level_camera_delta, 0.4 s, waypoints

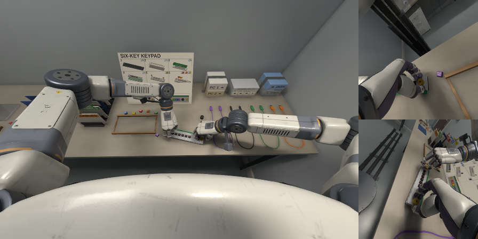R 119 589 251, 0 100 0, -96 0 27, 22, tips 15 28 125, 24 65 125, 6 65 126, -10 40 66, -21 40 59. L -66 588 294, 0 100 0, -15 0 99, 22, tips 16 -28 125, 24 -66 125, 6 -65 125, -10 -40 66, -22 -39 59. Base. Head 0 58. Camera 628, 0 85 53, 100 0 0

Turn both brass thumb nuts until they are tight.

R501502499500501500489t500506500i500495500m500494500r500500499l500500500 L499502500500502500490t499494500i500505500m500504500r500500500l501499500 B500500500 E500500
